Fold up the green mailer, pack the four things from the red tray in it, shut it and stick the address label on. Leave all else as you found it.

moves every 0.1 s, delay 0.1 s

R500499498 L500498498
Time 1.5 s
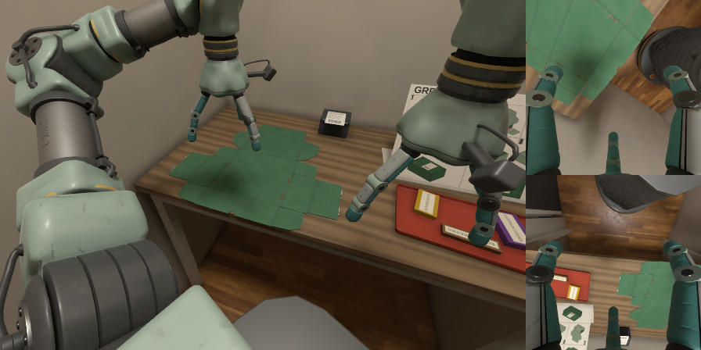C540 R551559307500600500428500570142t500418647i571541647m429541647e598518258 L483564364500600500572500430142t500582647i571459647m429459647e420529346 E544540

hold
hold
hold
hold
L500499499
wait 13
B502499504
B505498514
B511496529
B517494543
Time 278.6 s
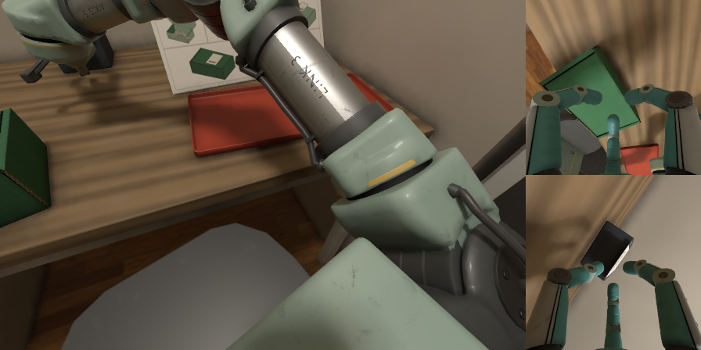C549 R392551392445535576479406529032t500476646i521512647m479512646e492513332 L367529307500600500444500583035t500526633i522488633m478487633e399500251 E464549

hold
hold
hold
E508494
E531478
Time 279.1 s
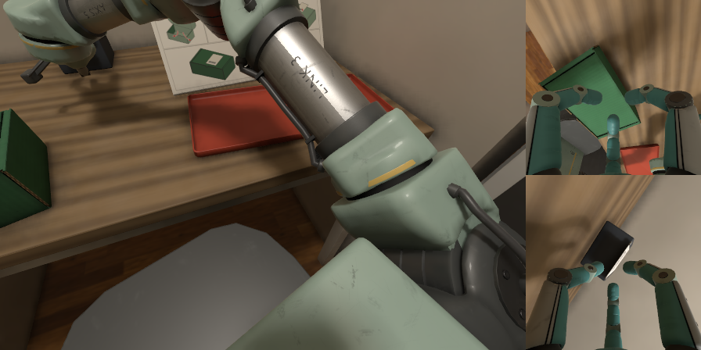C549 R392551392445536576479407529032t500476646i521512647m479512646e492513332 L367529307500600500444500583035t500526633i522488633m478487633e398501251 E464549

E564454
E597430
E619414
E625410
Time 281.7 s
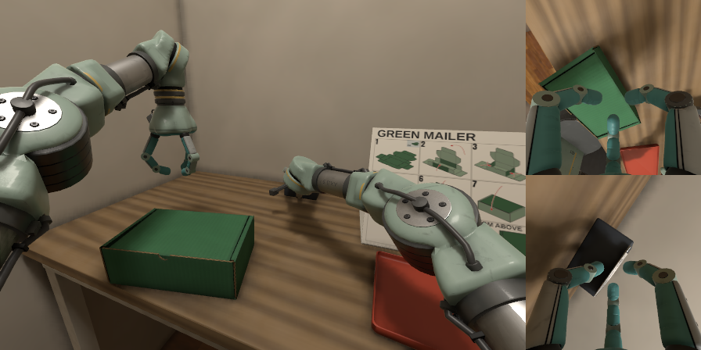C518 R533562434512536593504407535032t500476646i521512647m479512646e555538315 L454539377501600500516500599035t500526633i522488633m478487633e439510315 E507517

Rt500505500m504498500
Rt500505500i495497500m504498500
Rt500505500i495497500m504498500
Rt500505500i495497500m504498500
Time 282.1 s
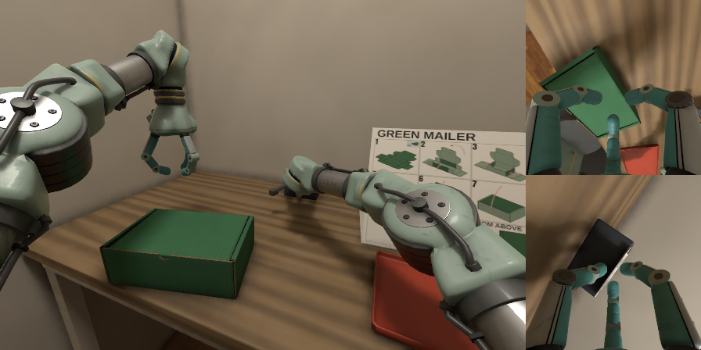C518 R533562434513536592505407536021t500482646i516509647m483509646e554538315 L454539377501600500516500599035t500526633i522488633m478487633e439510315 E507517

Rt500505500i495497499m504498500
R501498498t500505500i495497499m504498500
Rt500505500i495497500m504498500
Rt500505500i496498500m504497500
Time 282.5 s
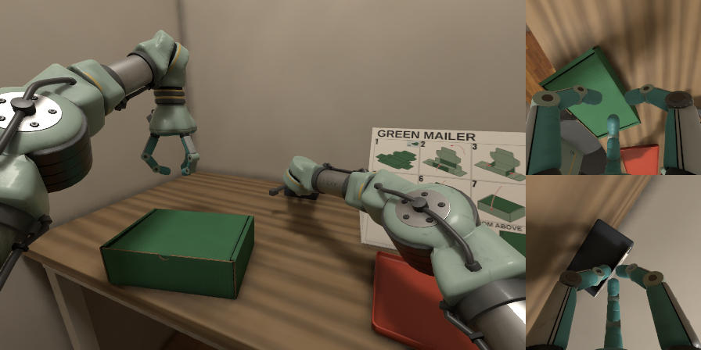C518 R533562434513536592505407536009t500488646i510506646m488507647e554538315 L454539377501600500516500599035t500526633i522488633m478487633e439510315 E507517

Rt500505500i496497500m504497500
Rt500506500i495496499m505497500
Rt500502499i498497498m502498499
Rt500512493i485489489m514491490
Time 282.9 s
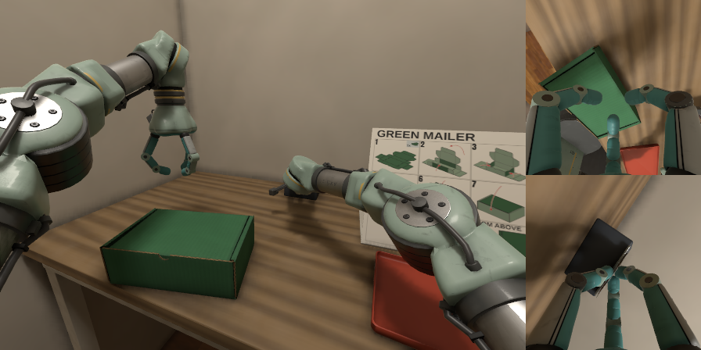C518 R533562434513536593505407536003t500491648i507506648m491506648e554538315 L454539377501600500516500599035t500526633i522488633m478487633e439511315 E507517

Rt500522485i474482477m526484478
Rt500529478i467479467m532480468
Rt500528479i469479468m531480469
Rt500527481i469479469m531480470
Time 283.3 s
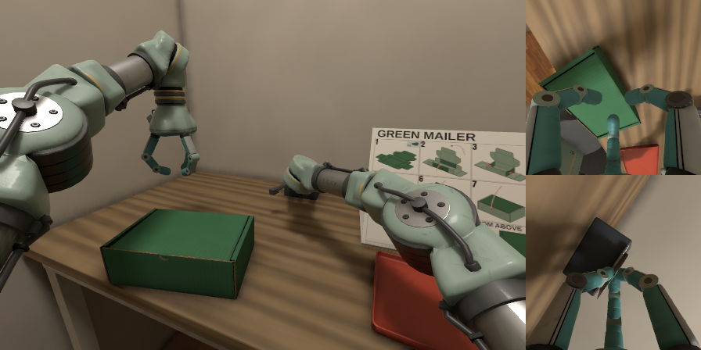C518 R533561435513535593504406535000t500494646i504506646m494505646e554538315 L454539377501600500516500599035t500526633i522488633m478487633e439511315 E507517

R500502496t500526481
R499500494
R498498491
R497493487
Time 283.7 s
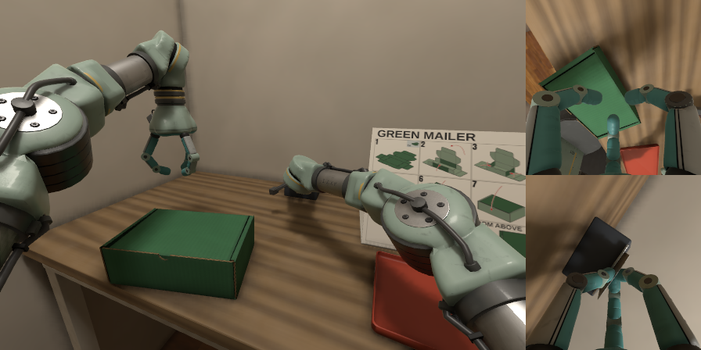C518 R533561434513535593504406535000t500495645i504506646m494505645e554538315 L454539377501600500516500599035t500526633i522488633m478487633e439510315 E507517

R495486484
R495477483t500525482
R496470485
R496463486
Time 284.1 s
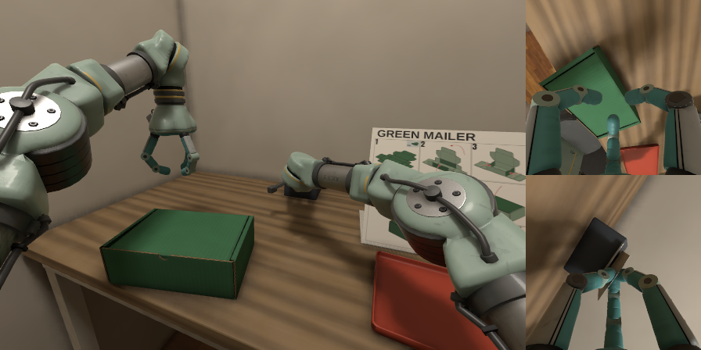C518 R531558431513536593504407535000t500495645i504505645m494504645e556533313 L454538377501600500516500599035t500526633i522488633m478487633e439510315 E507517

R496459486
R497468488
hold
R500494496
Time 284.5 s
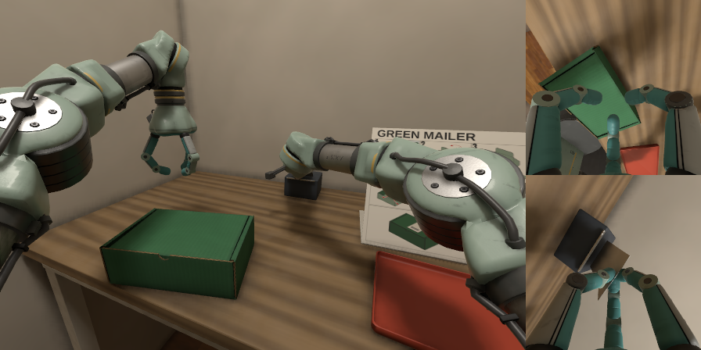C518 R530546427513536593505407535000t500495645i504505645m494504645e556525310 L454539377501600500516500599035t500526633i522488633m478487633e439510315 E507517

hold
hold
hold
R488493483500499500500
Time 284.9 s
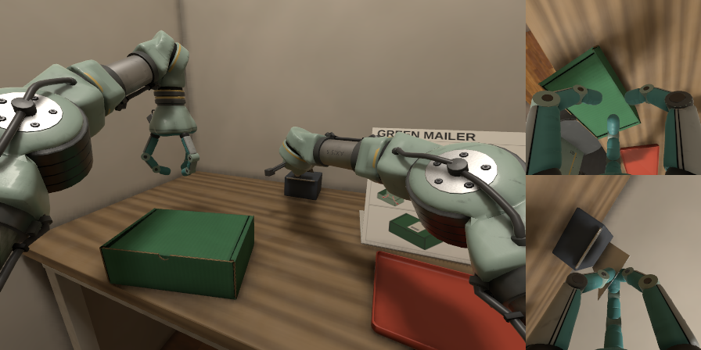C518 R530545426513536592505407536000t500495645i504505645m494504645e556524309 L454539377501600500516500599035t500526633i522488633m478487633e439511315 E507517

R476488468499497500500
R465486454499496500500
R462488449499496501500
R461492449499496501500 L501499498
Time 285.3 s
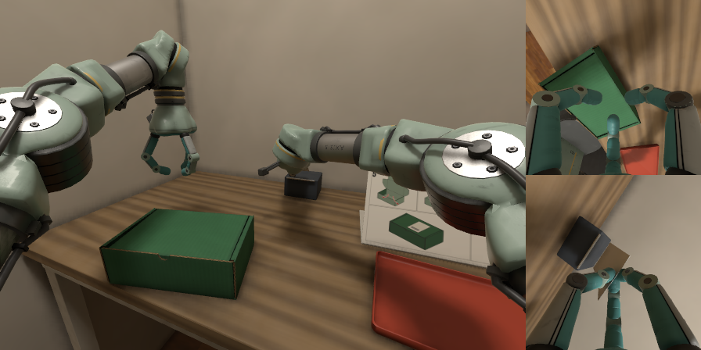C518 R523542418510536593504407536000t500495645i504505645m494504645e557517305 L454539377501600500516500599035t500526633i522488633m478487633e439510315 E507517

R461494449499496501500
R461495450499495500500
R461496449499495500500
R460496449499495500500
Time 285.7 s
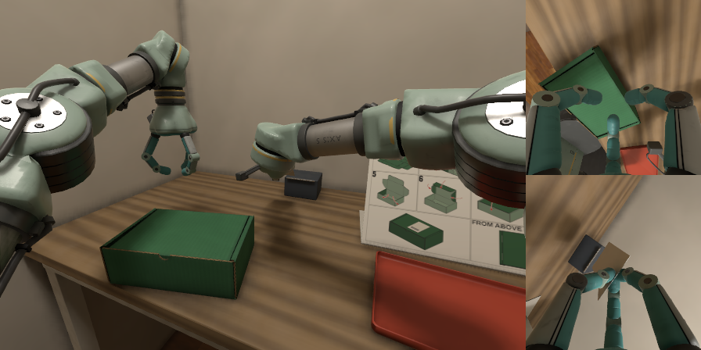C518 R509540402505537593503407537000t500495645i504505645m494504645e556507298 L454539377501600500516500599035t500526633i522488633m478487633e440511315 E507517

R460496449499495500500
R460496449499495500500 L501499498
R461496449499496500500
R461497449499496500500
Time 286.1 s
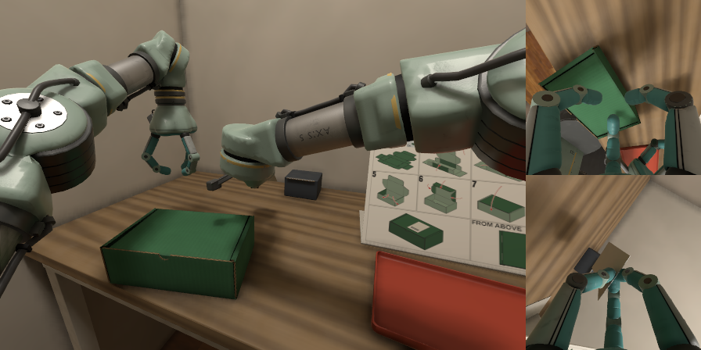C518 R496539385500538592500408538000t500495645i504505645m494504645e552500291 L454539377501600500516500599035t500526633i522488633m478487633e440511315 E507517

R461497449499496500500 L501499498
R461498450499495500500
R460499450500495500500
R461503451500495500500 L501499498500500501500
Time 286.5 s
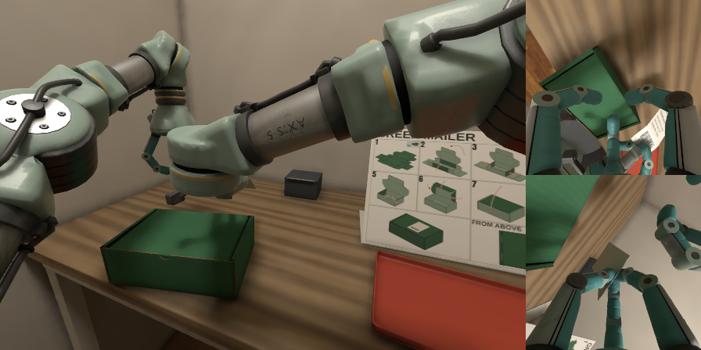C518 R482538368496539592498408539000t500495645i504505645m494504645e545494284 L454538377501600500516500599035t500526633i522488633m478487633e441511315 E507517

R464506454500496500500
R475507467
hold
R497500494
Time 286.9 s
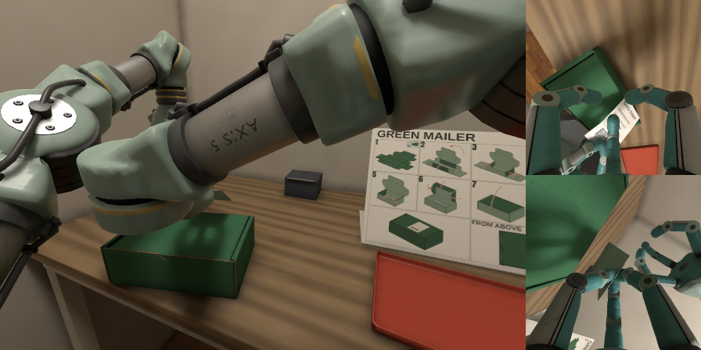C518 R469540354491539592496408539000t500495645i504505645m494504645e537491278 L454538377500600500516500599035t500526633i522488633m478487633e442511316 E507517

hold
hold
hold
hold
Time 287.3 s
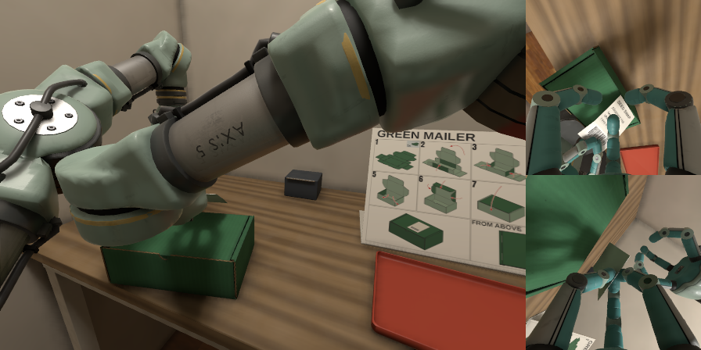C518 R468541352491539592496408539000t500495645i504505645m494504645e536491278 L454539378500600500516500599035t500526633i522488633m478487633e442511316 E507517

hold
R501498500
hold
hold
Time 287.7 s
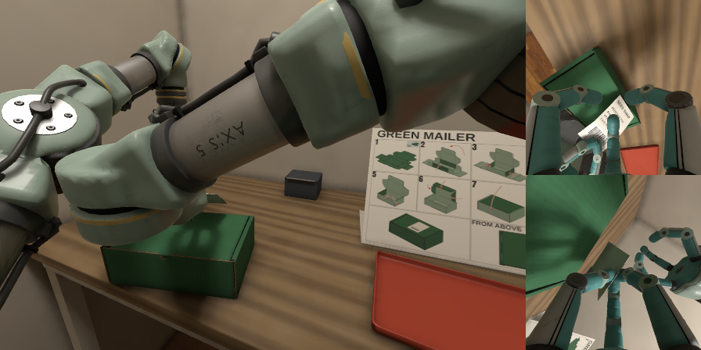C518 R468541352491539592496408539000t500495645i504505645m494504645e536491278 L454538377500600500516500599035t500526633i522488633m478487633e442511316 E507517

hold
R501508497 L509507494
R500517495 L517514490
R499522491 L523520487
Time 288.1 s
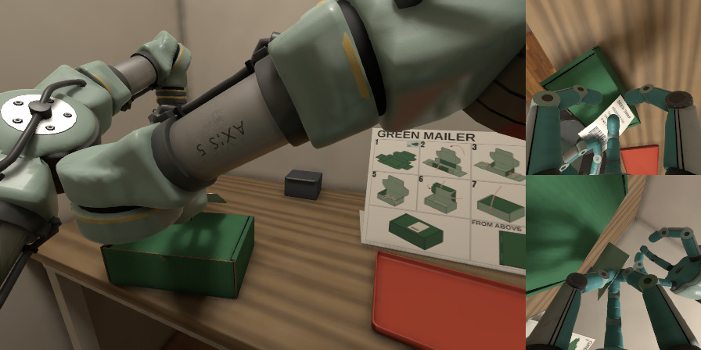C518 R468541352491539592496408539000t500495645i504505645m494504645e536491278 L455539377500600500516500599035t500526633i522488633m478487633e441511316 E507517

R498520488e495505507 L525521486
R499517486e495504505 L525521486
R499516485 L526520486
R499515485 L525521486
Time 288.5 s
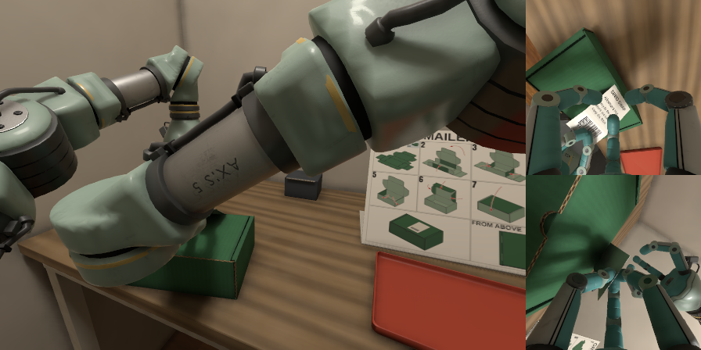C518 R468549349491539592496408539000t500495645i504505645m494504645e534493279 L463546373499600500516500599035t500526633i522488633m478487633e432513315 E507517

R499514486 L524520487
R499509490 L517514490
hold
hold
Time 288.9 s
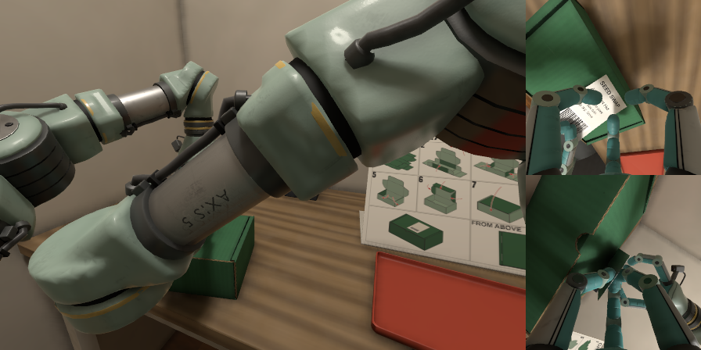C518 R467554345491539592496408539000t500495645i504505645m494504645e531493279 L470553369499600500516500599035t500526633i522488633m478487633e429517317 E507517

hold
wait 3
L501499500
L501498500
hold
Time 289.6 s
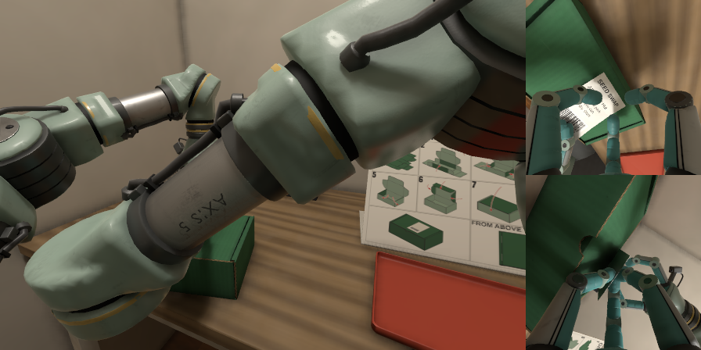C518 R467554345491539592496408539000t500495645i504505645m494504645e531493279 L471554369500600500516500599035t500526633i522488633m478487633e429517317 E507517

hold
hold
L500511497508500499500
L501521495514501498500
L501525494514501497500
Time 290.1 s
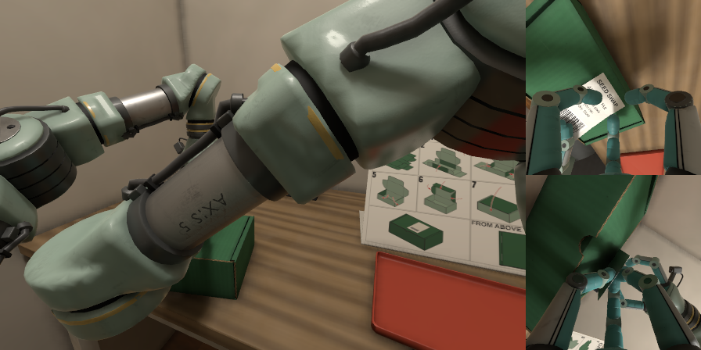C518 R467554345491539592496408539000t500495645i504505645m494504645e531493279 L471555369500600501516499599035t500526633i522488633m478487633e428517318 E507517

L501519496
L502515498
L502513499
L501511499
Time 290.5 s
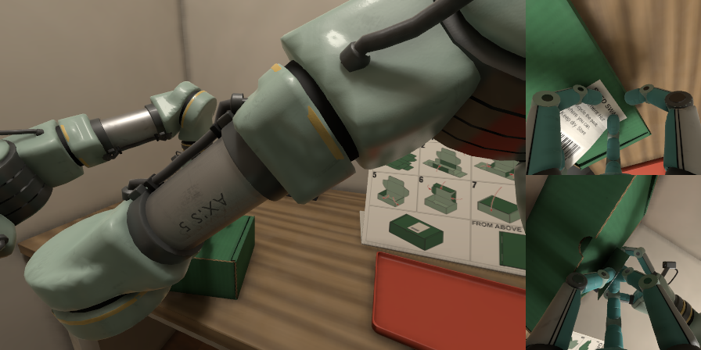C518 R467554345491539592496408539000t500495645i504505645m494504645e531493279 L471562369503599514517486598035t500526633i522488632m478487632e418524318 E507517

L500508500498500501500i501498502
R501499499 L499501500492500502500
L499494497486500503500i502496503m499498503
L498493488487500502500i502496504m499498504
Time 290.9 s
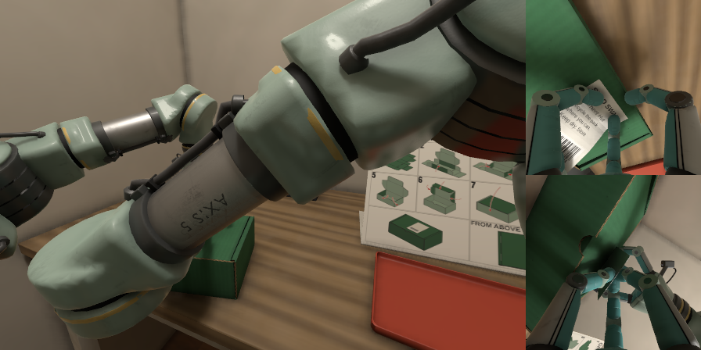C518 R467554345491539592496408539000t500495645i504505645m494504645e531494280 L471563369502599511517488598033t500525633i521489630m478489630e419524319 E507517

L497494479m499498503
L497500479i501500500m500499500
L498506487i500501499m500500499
L501511494
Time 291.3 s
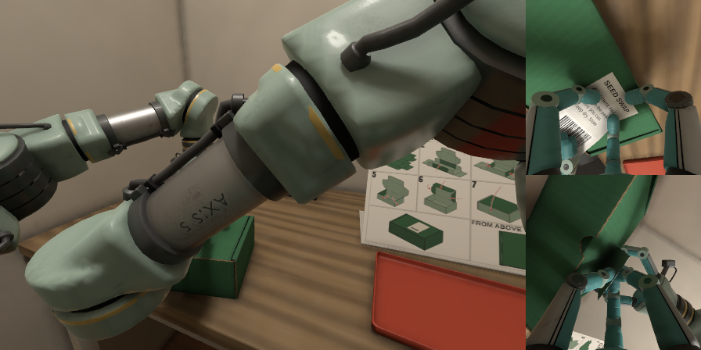C518 R467554345491539592496408539000t500495645i504505645m494504645e531493279 L470562363501600500517500599036t500525633i523486634m477487634e420522318 E507517

L501514498i499499500m500498500
L501513499
L501513499499500501500i499497502m500497502
Lt500501501i500496503m499496503
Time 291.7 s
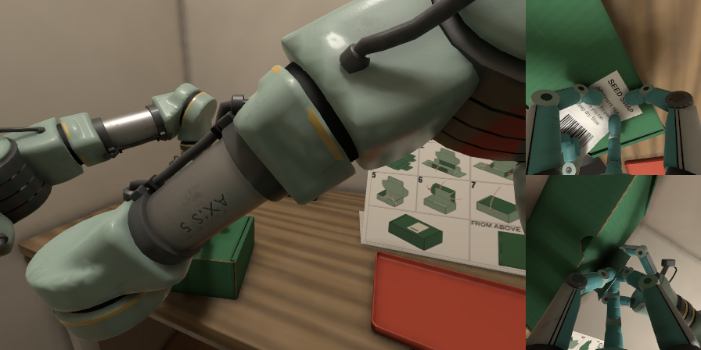C518 R467554345491539592496408539000t500495645i503505645m494504645e531494279 L470563363501600501517499599033t500525632i522490630m478490630e418523318 E507517

Lm499496504
Li501495504m499495505
Lt500501502i501494504
Lt500502503i501493505m498494506
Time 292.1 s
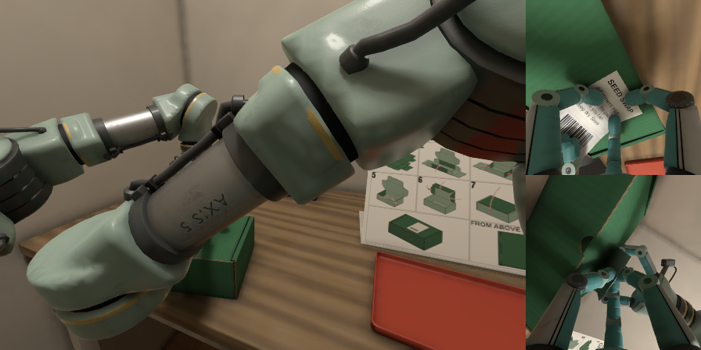C518 R467554345491539591496408539000t500495645i503505645m494504645e531494280 L470563363501600501517499599033t500525631i522490630m479489630e419523318 E507517

Li501493505
Rt500514492i483488487m518490488 Li501492505m498493506
Rt500501500i499500500m501500500 Li501492505m497493506
Rt500499500i501501500m499501500 Lt500503503i501491505m497492506
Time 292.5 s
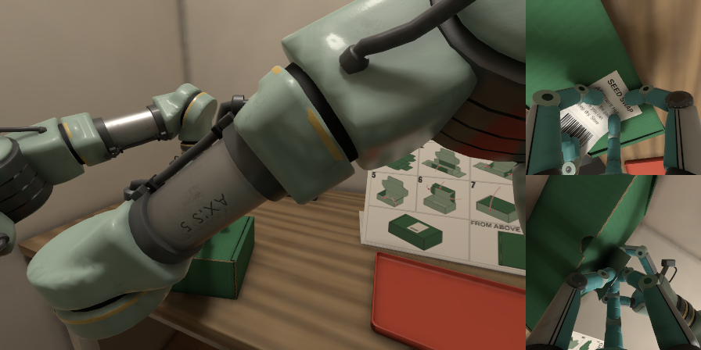C518 R467554345491539591496408539000t500494645i504506646m494504646e531494280 L470563363501600501517499599033t500525632i522490631m479489631e419523318 E507517

Rt500498499i502501499m498501499 Li502491505
Rt500498499i503501499m498501499 Li502491505m496492505
Rt500494499i507503500m494504500 Lt500504504
Rt500492499i508502501 Lt500505504i503491505m496492506
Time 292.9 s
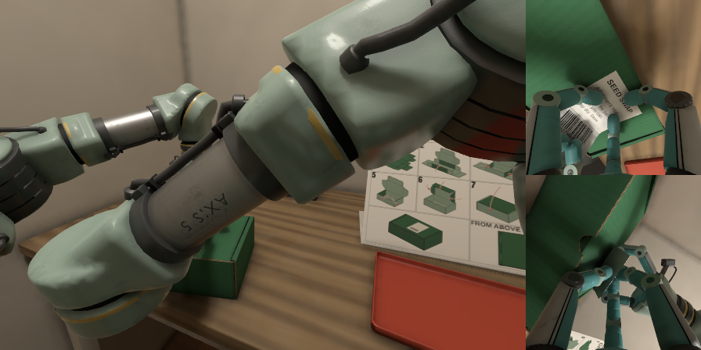C518 R467554345491539592496408539005t500489647i506507646m491506646e531494279 L470563363501600501517499599033t500524632i521488632m479488632e419523318 E507517

Rt500493499i507502501m495503501 Lm495492506
Rt500494500
Rt500496500i503500500 Li504492505
R501501497m499500500 Lt500506504i505492505m494491505
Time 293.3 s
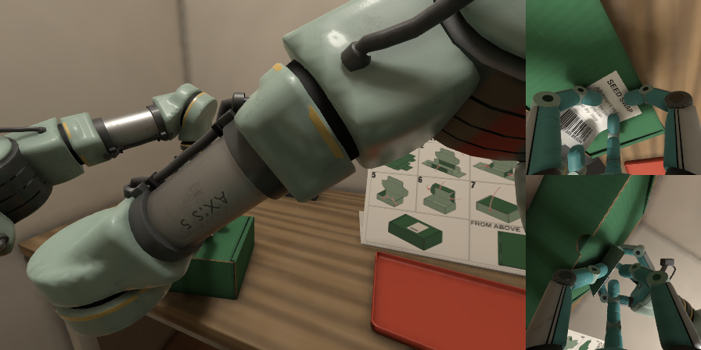C518 R467554345491539592496408539019t500481646i514510647m485509646e531493279 L470563363501600501517499599033t500524632i521487632m479488632e419523318 E507517

R501500495
R502500493 L500512499t500506504
R502499491t500499500 Li506494505
R502499491t500501500 Li507494506m493491506
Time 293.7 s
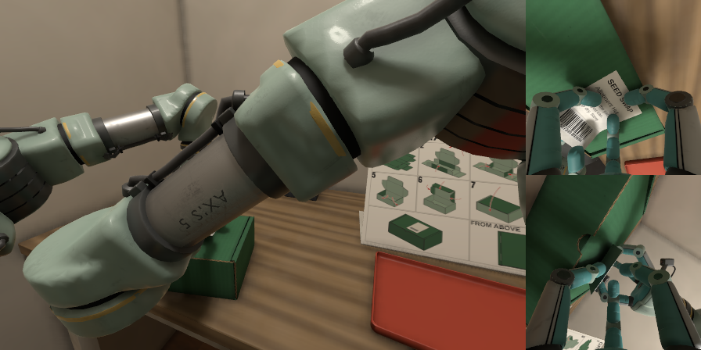C518 R467553345491539591496408539022t500478647i516509646m485509646e531493279 L470563363501600501517499599034t500525632i520486632m479487632e419523318 E507517

R502499491500501500500t500503499 Lt500506504
R502499490t500505498 Lt500507505i507496506m493493506
R502498489t500506498 Li508496506
R502498489t500507497 Lm492494506
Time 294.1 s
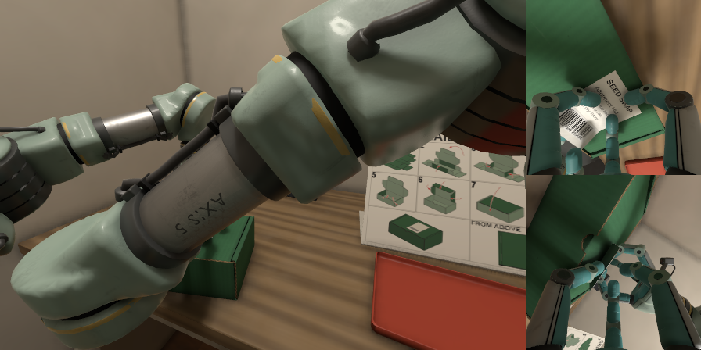C518 R467554343492539592497408539024t500476648i516509646m485509646e531493278 L470563362501600501517499599035t500525632i520484632m479486633e419523318 E507517

R501498489t500508497 Li508497505m492494505
R501498490t500509496 Li509497505m492495505
Rt500510496 Li509498505
Rt500510495 Lt500508504m491495505
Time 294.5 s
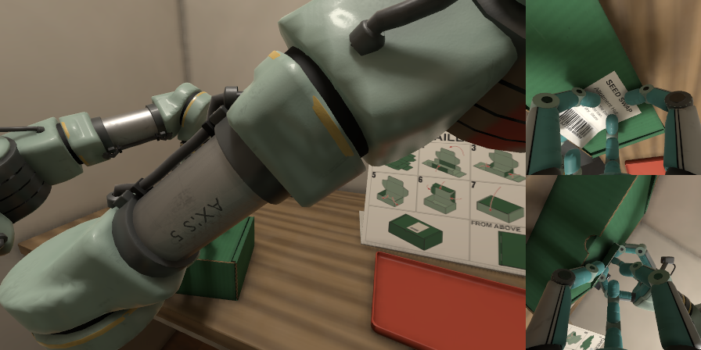C518 R468554341492539592497408539023t500477648i516509646m485509646e530492277 L470563362501600501517499599035t500525632i520484633m479485633e418523318 E507517

Rt500511495 Li510499505m491496505
Rt500511495
Li511500506
R500497494t500510495 Lt500507505i511500505m491497505
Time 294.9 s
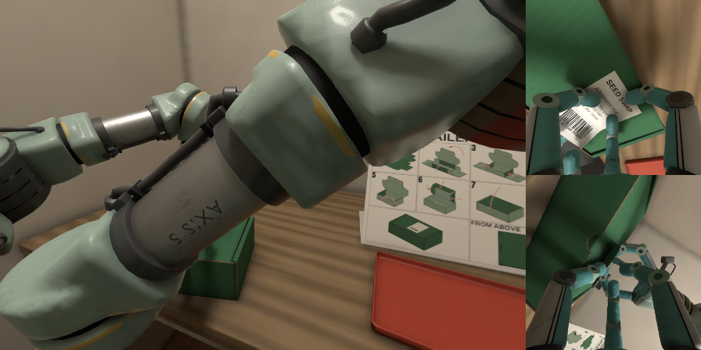C518 R468554341492539592497408539021t500480647i516509646m485509646e530492277 L470563362501600501517499599036t500526632i520484633m478486633e418523318 E507517

R501498493t500501499 Li511501505
R501500496t500494503
Lt500505504m492497504
Rt500496502 Li509500504
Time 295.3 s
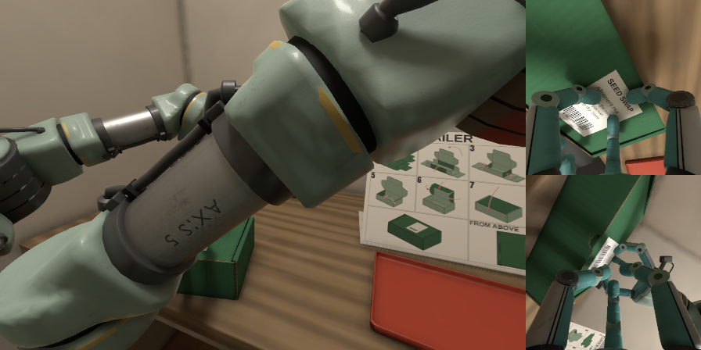C518 R468553339492539592497408539018t500486645i516509646m485509646e530491277 L470562362501600501517499599038t500527633i523487633m477486633e418523319 E507517

Lt500504504
Lt500503502i504500502m497499502
Lt500498499i496502498m504503498
Lt500495497i491504496m508505496
Lt500492497i488506494m512507494
